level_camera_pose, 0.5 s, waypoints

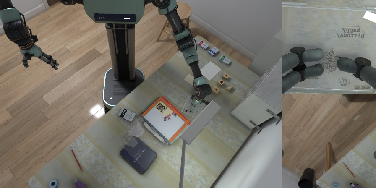R -478 837 590, 0 100 0, 100 0 0, 126, tips 0 -75 146, 12 74 147, -12 74 147. L 392 1241 552, 0 100 0, -48 1 -88, 16, tips 0 19 130, 12 -14 130, -12 -14 131. Camera 1242, 3 89 46, 100 -3 0
R381709397500600500600500500126t500500500i500500500m500500500 L598810388500600500452501412016t500500500i500500500m500500500

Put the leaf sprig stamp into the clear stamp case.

L598810388499600500453500412018t500502500i500498500m500498500
